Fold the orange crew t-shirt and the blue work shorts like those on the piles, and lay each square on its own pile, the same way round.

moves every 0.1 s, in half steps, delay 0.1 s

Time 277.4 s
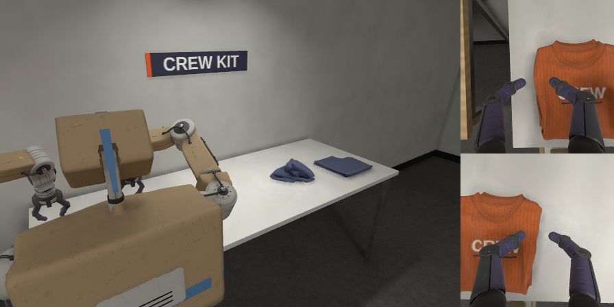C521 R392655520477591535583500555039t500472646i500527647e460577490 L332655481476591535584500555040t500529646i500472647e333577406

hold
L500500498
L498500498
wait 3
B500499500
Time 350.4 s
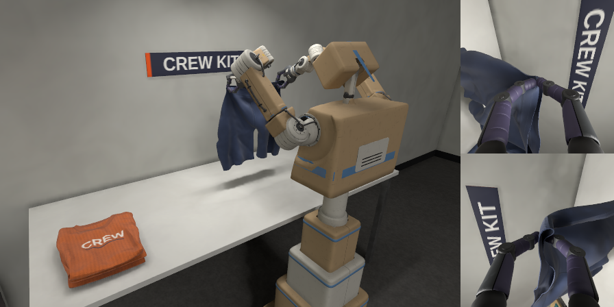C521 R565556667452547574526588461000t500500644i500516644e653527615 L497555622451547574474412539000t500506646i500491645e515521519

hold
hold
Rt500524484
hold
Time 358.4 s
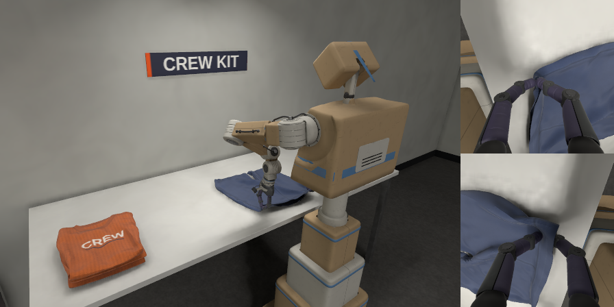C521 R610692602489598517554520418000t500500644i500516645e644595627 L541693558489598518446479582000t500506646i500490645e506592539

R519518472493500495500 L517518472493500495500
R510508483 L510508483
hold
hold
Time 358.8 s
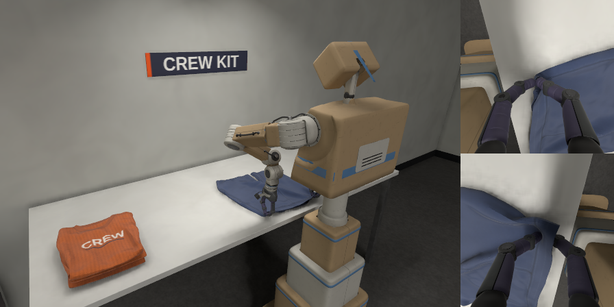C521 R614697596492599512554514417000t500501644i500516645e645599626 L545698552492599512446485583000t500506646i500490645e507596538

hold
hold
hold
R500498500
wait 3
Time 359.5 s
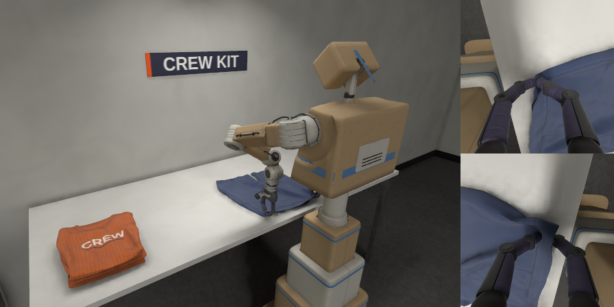C521 R613697596492599512554514417000t500501644i500516645e645599626 L545698552492599512446486583000t500506646i500490645e507596538

R502502496 L504502496
R505506495 L505506495
R505508493 L505508493
R505504491 L505506493e497514492
hold
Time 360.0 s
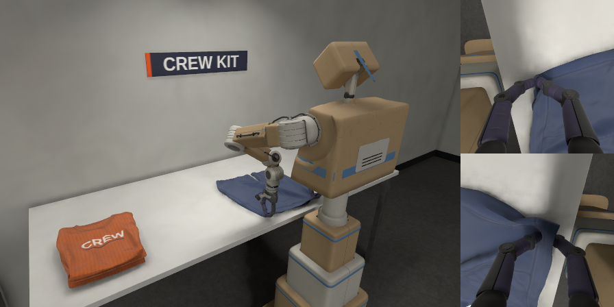C521 R614699596492599512554514417000t500501644i500516645e645600625 L545699551492599512446486583000t500506646i500490645e507597537

R502498496 L502500496
hold
hold
L500496498
hold
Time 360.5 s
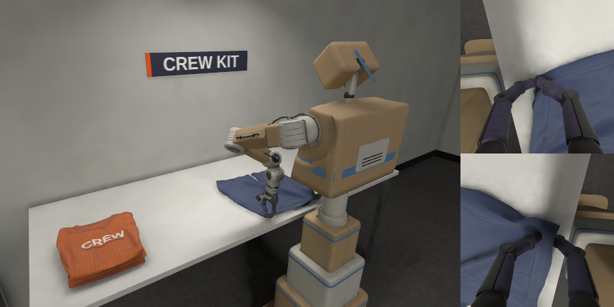C521 R614699595492599512554514417000t500501644i500516645e645601625 L546699551492599512446486583000t500506646i500490645e507598537

hold
hold
L502500498
Rt500517489i500470484 Lt500479487i500531481
Rt500496498i500488495 Lt500498496i500510494
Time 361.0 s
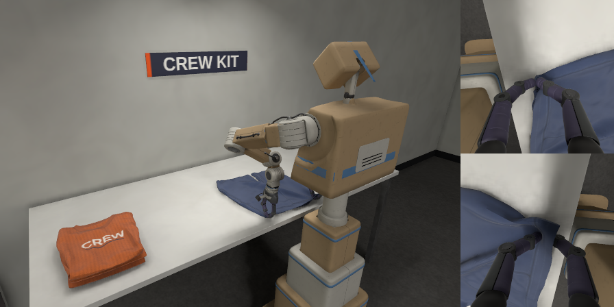C521 R614699595492599512554514417000t500501644i500516645e645601625 L546699551492599512446486583000t500506646i500490645e507598537

Rt500477502i500507501 Lt500518500i500488500
Rt500475502i500512502 Lt500522500i500481501
Rt500472502i500517503 Lt500523501i500477502
Rt500487500i500510501 Lt500517500i500487501
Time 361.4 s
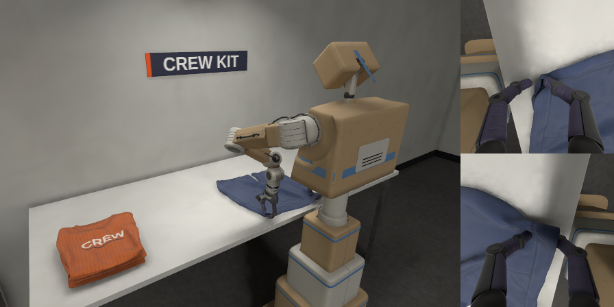C521 R614699595492599512554514417027t500479646i500522646e645601625 L546699551492599512446486583027t500523645i500480646e507598537

Rt500496500i500503500 Lt500506501i500496501
Rt500502500 Lt500498501
hold
Lt500496500
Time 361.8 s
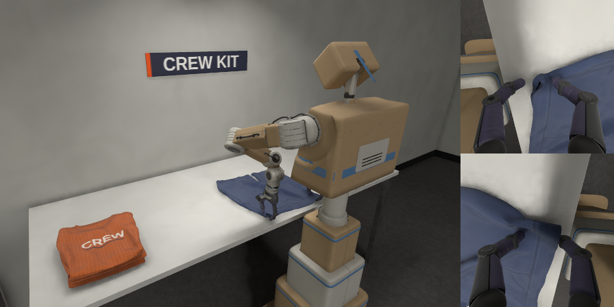C521 R614699595492599512554514417040t500471646i500528647e645601625 L546700551492599512446486583043t500531646i500472647e507598537

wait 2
L500496498
R500494498
R500492498 L500496498
R500492498 L500494498
hold
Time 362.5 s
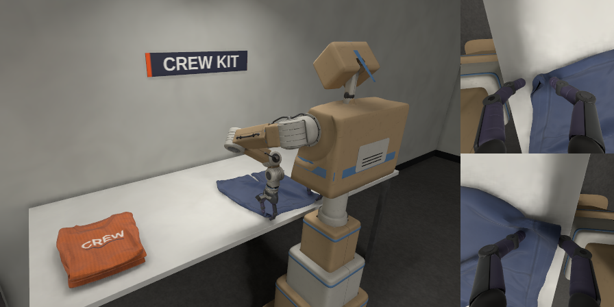C521 R614698595492599512554514417040t500472646i500528647e645601625 L546699551492599512446486583040t500529646i500472647e507598537

hold
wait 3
L502496498
hold
hold
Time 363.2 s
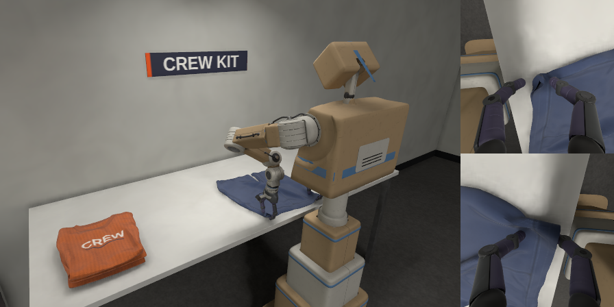C521 R614698595492599512554514417040t500472646i500528647e645600625 L546699551492599512446486583040t500529646i500472647e507598537

hold
R502476500 L498478498
R504454502 L495454495
R504430504 L493428495
R504416504 L493412495498500500500
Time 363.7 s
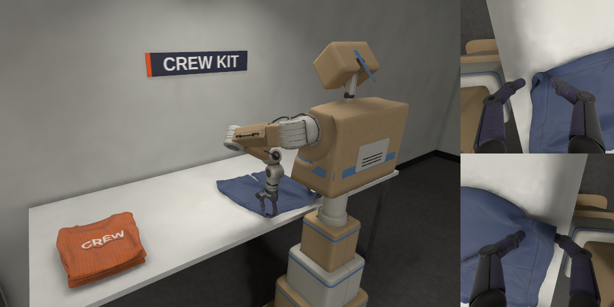C521 R614694596492599512554514417040t500472646i500528647e645598627 L545695550492599512446485583040t500529646i500472647e506595537

R497406512502500500500e482414514 L492404503500500502500
R490408519504500500500e479400510 L488408513504500504500
R480412530506500503500e491406505 L483412528505500505500
R473420539506500503500e502410504 L475418539505500505500
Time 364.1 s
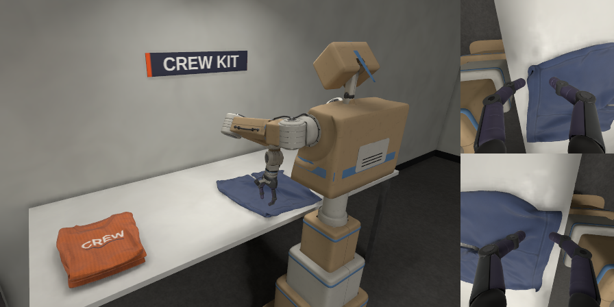C521 R614677598491599513554516418040t500472646i500528647e642582629 L543677551492599514446484583040t500529646i500472647e504581539

R468426547506500503500e510412501 L468426547505498505500e491420489
R466430552508500503500e516424500 L466430552505500505500e494416485
R465434554505500505500e524444501 L463434556505500505500e492430479
R463434556505500505500 L463434558505500505500e489446477
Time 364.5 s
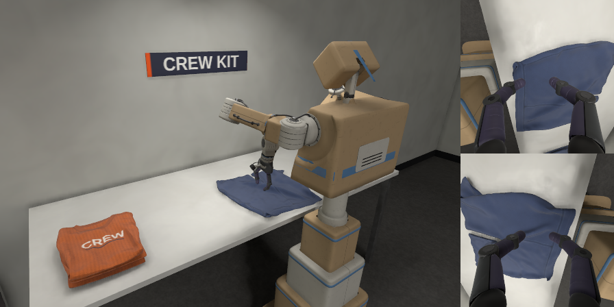C521 R607661608489598517554521418040t500472646i500528647e643564630 L536661561488598518446479582040t500529646i500472647e502565537

R461434558507500505500 L463434560507500505500e492456479
R461438558507500505500 L461438558507500505500e496460481
R461438560507500505500 L461438558507500505500
R461440560509500505500 L461438560507500505500
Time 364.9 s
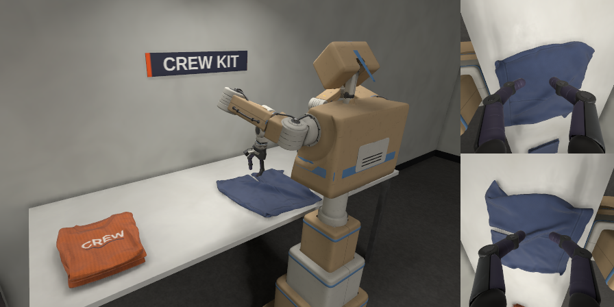C521 R599649620485597521553526419040t500472646i500528647e648555629 L528649573486596522447474581040t500529646i500472647e501554533

R461442562509500505500 L459442562509500505500
R459446562509500505500 L459446562509500505500
R461452560507502505500 L461452560509500505500
R465460554507500505500 L465460554507500505500
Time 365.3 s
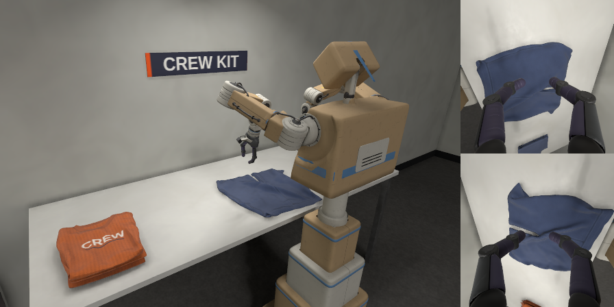C521 R591637633482595527552532421040t500472646i500528647e650549628 L520637586483595527448468579040t500529646i500472647e501549530

R473468543505500505500 L471468541505500505500
R481478528506500503500 L481478528504500504500
R490486513504500502500 L490486515504500502500
R498492504
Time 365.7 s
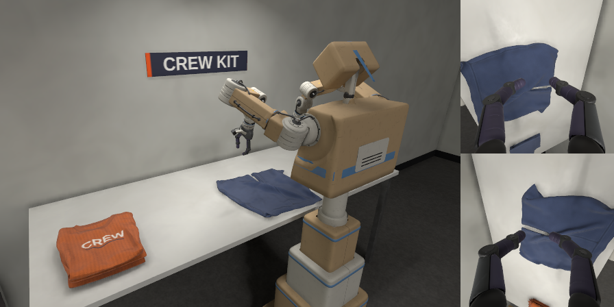C521 R584631643480593530551536422040t500472646i500528647e648548627 L513631596480593530449464578040t500529646i500472647e503547531

hold
hold
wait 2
R502500496
hold
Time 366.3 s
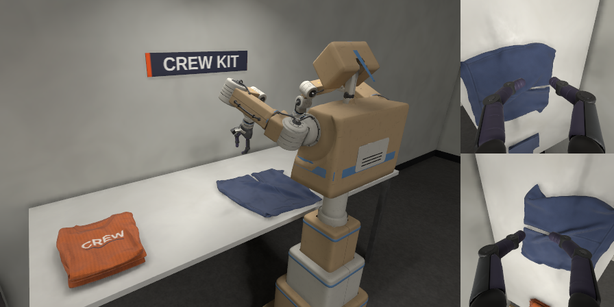C521 R584630644480593531551537422040t500472646i500528647e648548627 L513630597480593531449463578040t500529646i500472647e503547531

hold
hold
R502500496 L502500498
R502510496e498524504 L502510498e498524504
R502524498e499548508 L502524498e493548505
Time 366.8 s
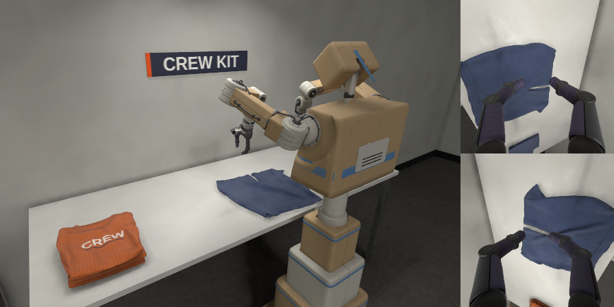C521 R584631643480593531551537422040t500472646i500528647e648548627 L513631597480593531449463578040t500529646i500472647e503547531

R502538498e499564510 L500540496e491564505
R500548498e497570510 L500548498e491570507
R500546498e495564507 L500546496e493566505
R500542498e497558506 L500540496e495558505
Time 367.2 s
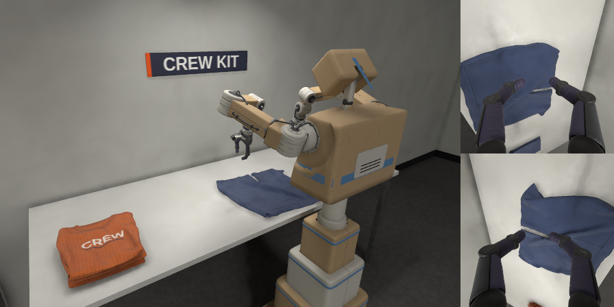C521 R584640643480593530551537422040t500472646i500528647e649559629 L513640597480593531449463578040t500529646i500472647e501558532

R502536496e498552504 L502534496e498550504
R502536496e498552504 L502538498e499552506
R502538498e498554504 L502540498e499556506
R502540498e496556504 L500542498e497558506
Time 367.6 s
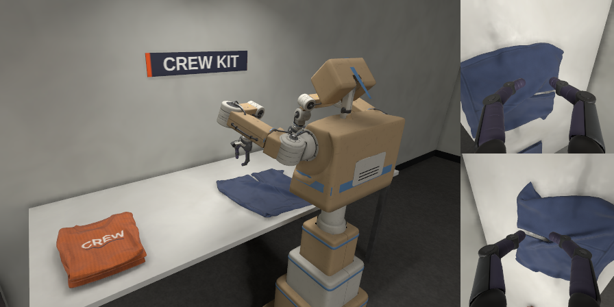C521 R584648643480593531551537422040t500472646i500528647e649570630 L513648597480593531449463578040t500529646i500472647e500569532

R502538498e496552504 L500536498e498552504
R500536498e496550504 L500536496e500550504
R500538498e496554504 L502538496e499554506
R502538496e496554504 L502538498e499554506
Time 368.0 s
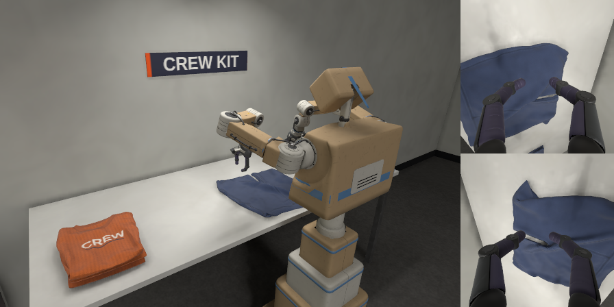C521 R584657644480593531551537422040t500472646i500528647e649580631 L513656597480593531449463578040t500529646i500472647e499580532

R502536498e496554504 L500536498e499554506
R502534498e496552504 L502534498e499554506
R502526498e496542502 L502526496e500546504
Re496522500 Le502524502
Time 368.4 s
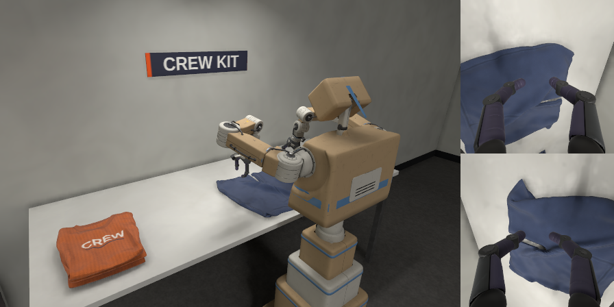C521 R584664644480593531551537422040t500472646i500528647e649591632 L513664597480593531449463578040t500529646i500472647e498591533

hold
R500496496
hold
hold
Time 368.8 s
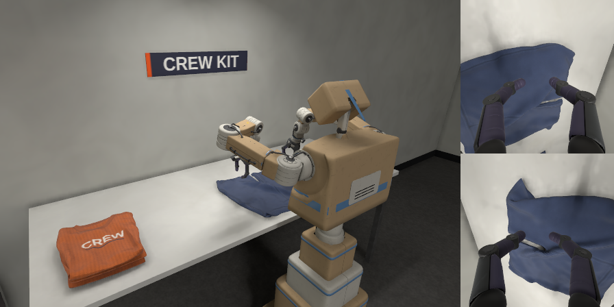C521 R584665643480593531551537422040t500472646i500528647e649594632 L513665597480593531449463578040t500529646i500472647e498593533

hold
B504497500
B512491499
L502500502 B521484499
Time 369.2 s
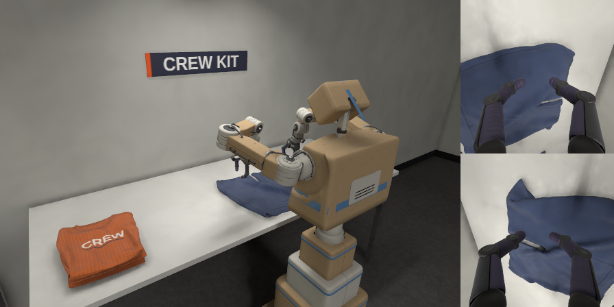C521 R584665644480593531551537423040t500472646i500528647e648594632 L513665597480593531449463578040t500529646i500472647e498593534

B527480498
B527480498
L502496496 B521484498
hold
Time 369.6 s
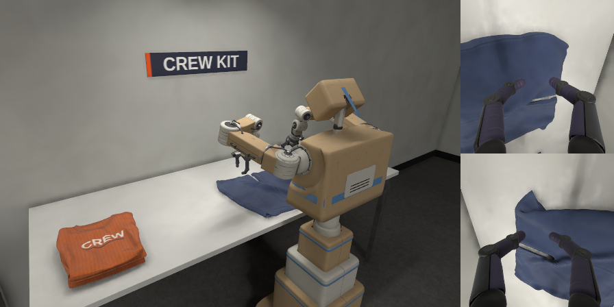C521 R585666658480593530551536422040t500472646i500528647e650594644 L514666612480593531449463578040t500529646i500472647e499594546

hold
hold
hold
hold
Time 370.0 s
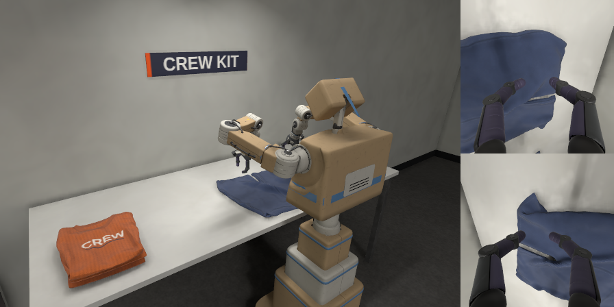C521 R586665658480593531551537422040t500472646i500528647e650593647 L514665612480593532450463578040t500529646i500472647e499593549

hold
hold
hold
hold
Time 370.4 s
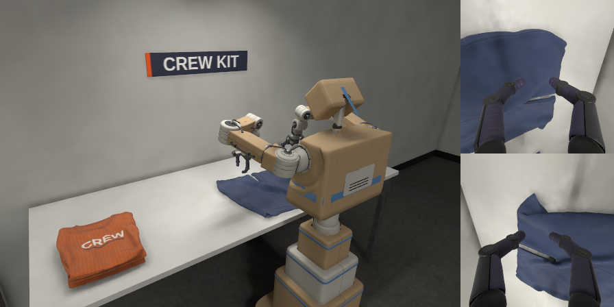C521 R586665659480593531551537422040t500472646i500528647e650594647 L514665613480593531450463578040t500529646i500472647e499593549

hold
R502500502502492498500t500497500i500503500 L496500502500506504500t500502500i500498500
R501502506503484494500e500494498 L491502505497514508500e504494502
R501506510505478493500t500498500i500502500e498486496 L485506510495522509500e506486503
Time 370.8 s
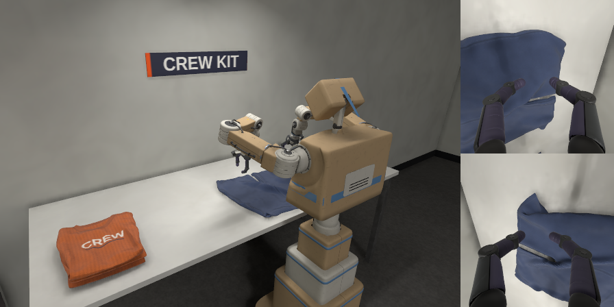C521 R586666660480593531554537424042t500470646i500529647e650594647 L514666614479593531452462580042t500530646i500471647e499593549

R499506512505472491500e498484496 L480506514495528511500e508484503
R499508512507468491500e500490498 L478508516494532513500i500499500e506490503
R500508514507468491500 L478508514494532513500
R500508514507468491500 L478508516496532516500
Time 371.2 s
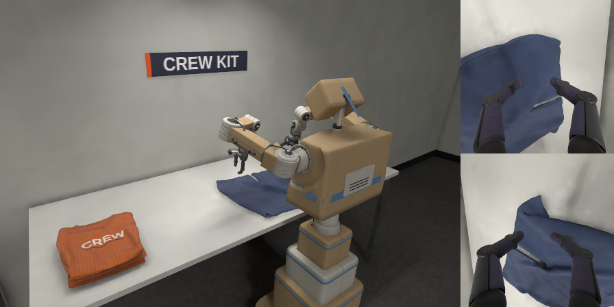C521 R585668662480593531570535438045t500469646i500530647e650591646 L510668617478592531472463589044t500531646i500470647e500591550

R500508514505466489500 L478508516496530516500
R500508514505468491500 L478510514494530513500
R500508514507468491500 L478508514494530513500
R500510514507468491500 L478508514494530515500
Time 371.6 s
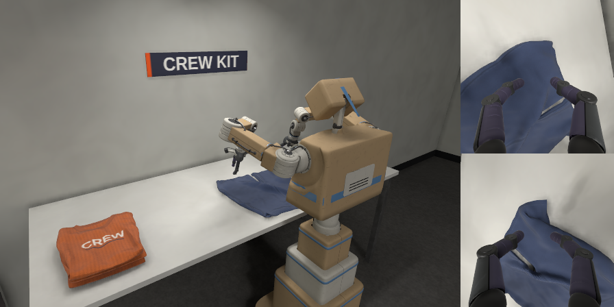C521 R585670666480593529585532457045t500469646i500530647e651591646 L504670620476591533496466594044t500531646i500470647e501591550

R500508514507468489500 L478508516496530516500
R500508514507468491500 L478508514496532514500
R500508514507468491500 L476508513494532513500
R500508514507468491500 L478508514494532513500
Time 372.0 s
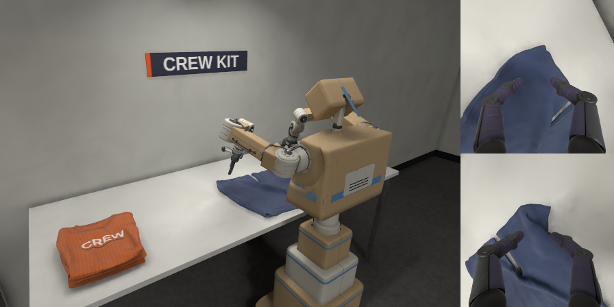C521 R585672669480593529594527480045t500469646i500530647e650592646 L500672624474590535520470593045t500531646i500470647e501592551

R500508514507468489500 L480508516494530513500
R500508514505468489500 L478510514494530515500
R500508514505468491500 L476510513494530515500
R500508514507468491500 L478508516496532516500
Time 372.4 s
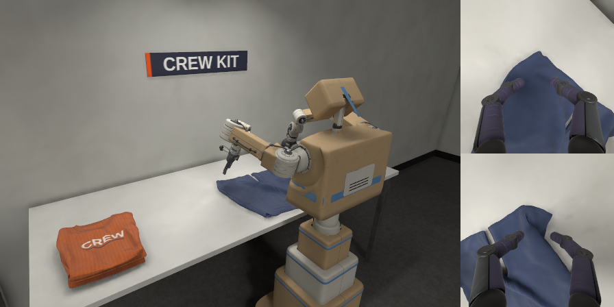C521 R585675673481594529598519503045t500469646i500530647e649592646 L495675627473589536543478588045t500531646i500470647e502593552

R501508512507468491500 L478508514496532514500
R500508514507468489500 L478508514494532513500
R500508514507468491500 L478508514494530513500
R500508514507468491500 L478508516494530515500
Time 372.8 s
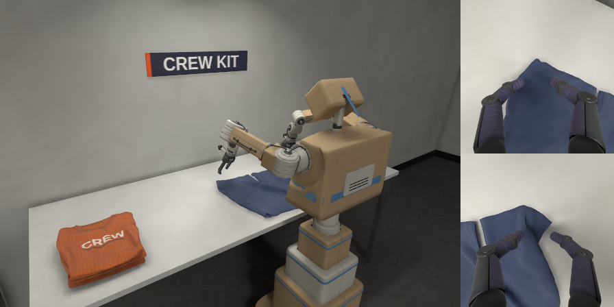C521 R584677676481594529596511526045t500469646i500530647e648593646 L490677631473588538563486576045t500531646i500470647e503594553

R500508514505468491500 L478508514496530514500
R501506512505470491500 L480506512496528514500
R501506510507472491500 L481506510497526512500e503520508
R501504508505478493500 L487504509497520510500e505518509
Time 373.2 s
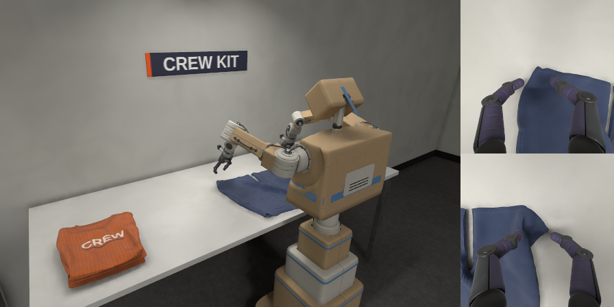C521 R584679679481594528588504547045t500469646i500530647e647593646 L485679634472587541578496562045t500531646i500470647e504596554

R499502506502484496500 L489504505497514506500e503518506
R500498502502492498500 L496498502500508504500e505510509
hold
R502498496
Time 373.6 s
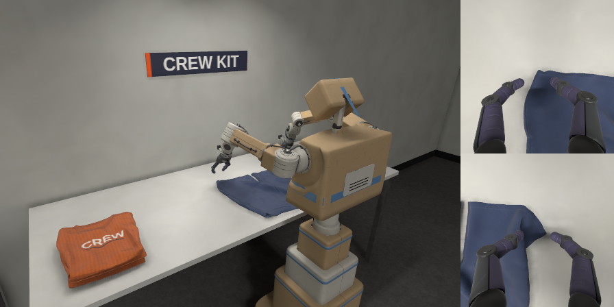C521 R584680681481594528583500555045t500469646i500530647e646593645 L483680636473587542584500555045t500531646i500470647e504598555

hold
R502498498500502500500t500504500i500496500 Lt500499500i500502500
R502498496500508500500t500506499i500491498 L503498492t500495499i500507499
R503498494500516500500t500503500i500497500 L504498486498502500500t500499500i500502500
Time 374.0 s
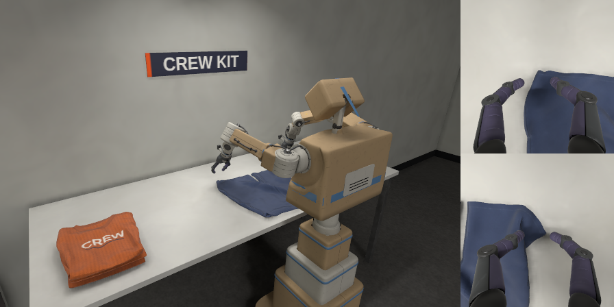C521 R584680681481594529584500555041t500471646i500529647e646593645 L483680636473587542584500555043t500530646i500470647e503598555

R501498494498524500500t500507498i500489497 L505498478498506498500
R501500494498530500500t500499501i500502501 L505500474498506498500t500501500
R501502494498532500500 L505504474496506498500
R503504494498534500500t500497501 L505504476496506498500
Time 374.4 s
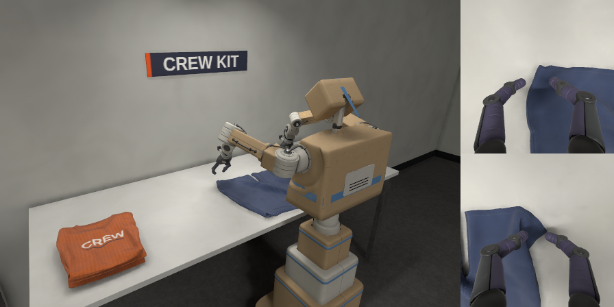C521 R584681680487594530592500539031t500475645i500522645e643594644 L484681632475587542585500552040t500529646i500472647e501597552

R501506494498534500500 L507506479496508498500
R501508494498534500500 L505508478496508500500
R501510494498534500500 L504510480496508500500
R502510496498532500500 L504510482496506498500
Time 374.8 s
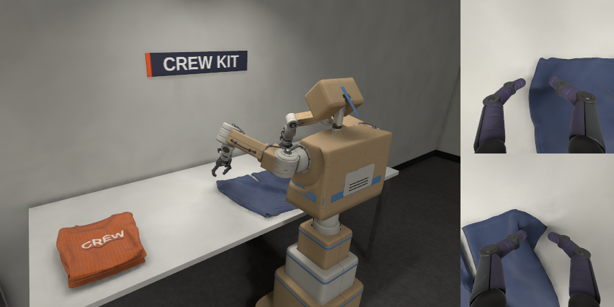C521 R584683679494595531599501516036t500473646i500526647e637597642 L485683628478589540588501547040t500529646i500472647e498596549

R502512496498532500500 L504512484496506498500
R502514496498532500500 L504514486498506498500
R502516496498532500500 L503516488498508498500
R502518496498534500500 L503516488496508498500
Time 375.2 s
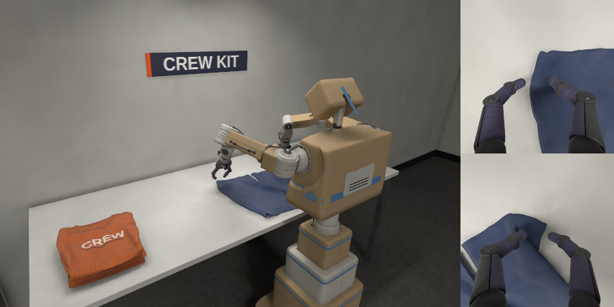C521 R584686679501596529600501493036t500473646i500526647e631600639 L485686625481590540590500543040t500529646i500472647e497597548

R502518496498534500500 L503518490496508500500
R504520496498532500500 L503518492498506500500
R504524496498530500500 L503522494498506500500
R504530496500526500500e447552452 L502528496498504498500
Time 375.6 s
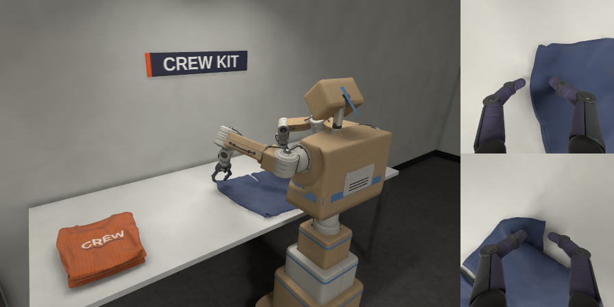C521 R584690679508596526595501470036t500473646i500526647e623606634 L486690624484591539592500538040t500529646i500472647e496599547

R502534496500516500500e462544461 L502534498
R504534496e478536477 L502536498500502500500
R507532495e490534485 L502532498
R506522497 L504522498
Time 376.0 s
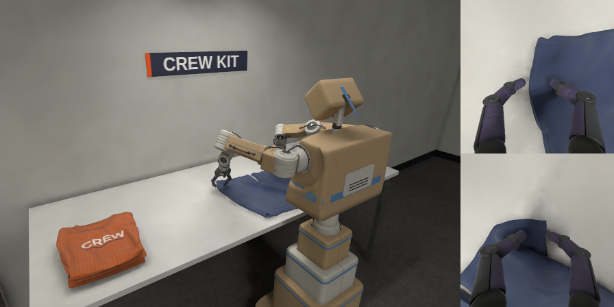C521 R584698679511596524592500460036t500473646i500526647e616614627 L485698623485591538593500537040t500529646i500472647e497604549

hold
R506500497
L502496498
hold
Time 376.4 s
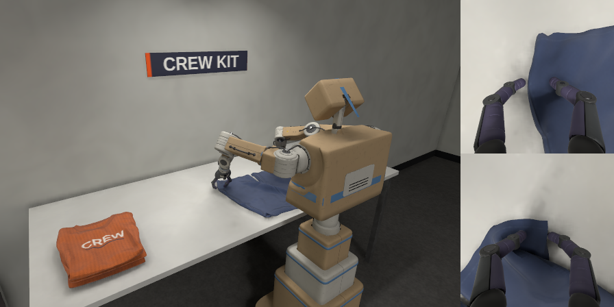C521 R583700679511596525592500461036t500473646i500526647e615618626 L486700623485591538593500537040t500529646i500472647e497606549

hold
hold
hold
L504496498
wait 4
R509500495 L502500500
hold
R509502495 L502502500
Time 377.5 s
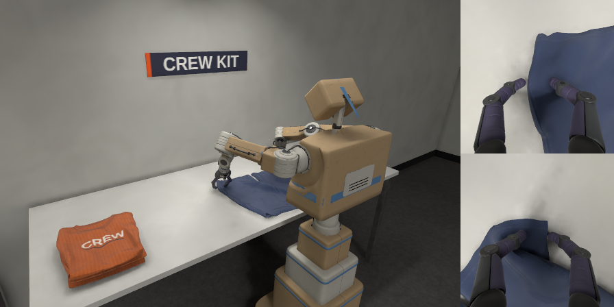C521 R583700679511596525592500461036t500473646i500526647e615618626 L486700624485591538593500537040t500529646i500472647e497607549

R508502497 L502500500
R508502497 L502500500
L502500500
R509502495
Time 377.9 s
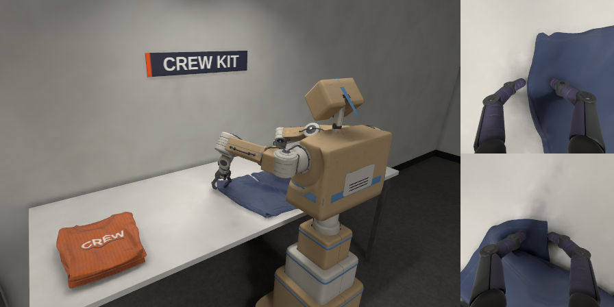C521 R584701680510596525592500461036t500474646i500526647e615619626 L486701624485591538593500536040t500529646i500472647e497607550

hold
L502500500t500501501i500499500
hold
Rt500499501
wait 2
R507502495t500505500i500496500 L504500498t500495500i500505500
